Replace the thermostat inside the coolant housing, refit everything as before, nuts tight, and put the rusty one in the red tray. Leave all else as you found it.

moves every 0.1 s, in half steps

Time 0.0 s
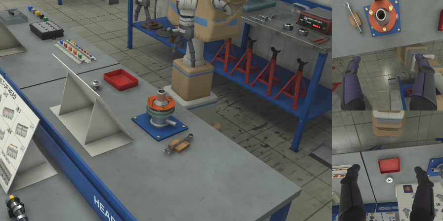C532 R479665713500600500551500414126t500426646i500574647e476584769 L527665618500600500449500586126t500575646i500426647e578584635

R501498504t500501500i500499500 L501496504
R493502515t500512500i500488500 L501484504
R481510533500502500500 L501462504e494474519
R466520556500504500500t500510499i500490499 L501438504e491460533
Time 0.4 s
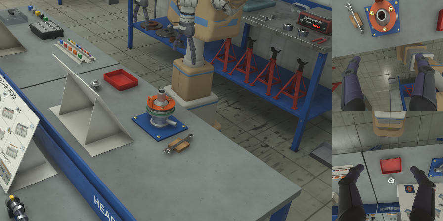C532 R476667717500600500550500413109t500437646i500562647e473585771 L527660618500600500449500586126t500575646i500426647e578581637

R454528576500506500500t500507499i500490499 L499418506e487452544
R445534589500506500500t500506500i500489500 L499420504e483456545
R443534590500508500500t500505500i500488500 L501438504e481470533
R443536590500508500500t500506500i500488500 L504462503e484488517
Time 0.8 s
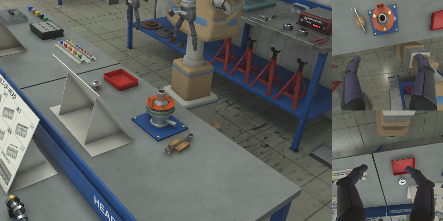C532 R464674735500600499545499411088t500445646i500549647e459587785 L527646619500600500449500586126t500575646i500426647e577572645

R445536589500506500500t500507500i500488500 Le489498506
R445534591502506500500t500508500i500488500 L502496502
R446532587502506500500t500508500i500488500
R455526572500506500500t500508500i500488500
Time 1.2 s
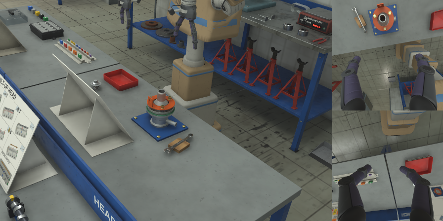C532 R452682752500600500541500409064t500454646i500535647e450592802 L527645618500600500449500586126t500575646i500426647e576572646

R466520554t500508500i500488500
R481512533502502500500t500509500i500488500
R493502515t500512500i500488500
R501498504t500512500i500495500
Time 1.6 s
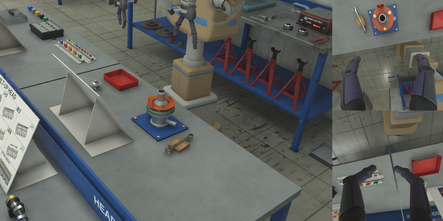C532 R448684758501600500540500408037t500467646i500521647e448595809 L527645619500600500449500586126t500575646i500426647e576572646

Rt500512500i500495500
Rt500512500 L502496502
Rt500503499i500493498
Rt500509497i500483494
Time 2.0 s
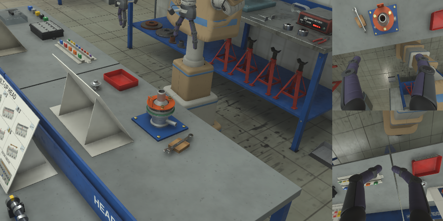C532 R449684758500600500540500408020t500478645i500515646e448595809 L527645618500600500449500586126t500575646i500426647e576572646

R501496504t500504499i500495498
Rt500509498i500491497
Rt500499502i500510504
hold
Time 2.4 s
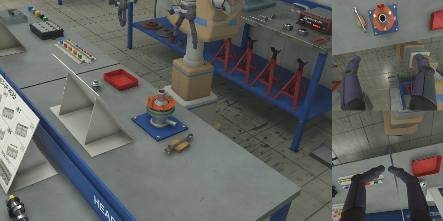C532 R449684758500600500540500408011t500484645i500511645e448594809 L527645618500600500449500586126t500575646i500426647e576572646

Ri500509503
hold
B501504500
B502510500
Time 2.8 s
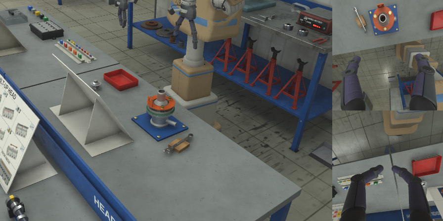C532 R449684758500600500540500408019t500482646i500517647e448594808 L527645618500600500449500586126t500575646i500426647e576572646

B503517500
R505496497 B503524500
B504530500
B506537500
